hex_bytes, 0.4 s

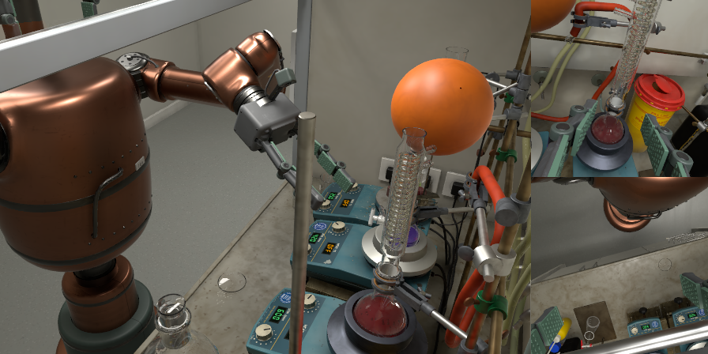R -331 185 739, 0 100 0, 45 0 89, 138. L 96 383 595, 61 41 -68, -75 0 -67, 60. Camera 1755, 0 52 85, 100 0 0

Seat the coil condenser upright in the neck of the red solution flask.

80080080080080080000080080080080080080090E
